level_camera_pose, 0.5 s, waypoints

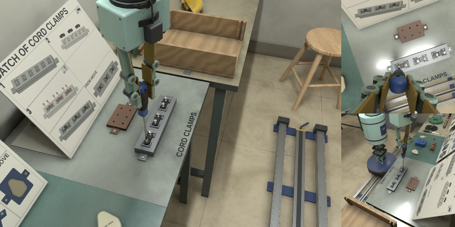R -68 510 568, 1 100 1, 69 -1 73, 32. Camera 726, 0 71 70, 100 0 0
R483627392501600501569499573032

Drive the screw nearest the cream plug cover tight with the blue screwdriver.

R482629392500600501600500500000
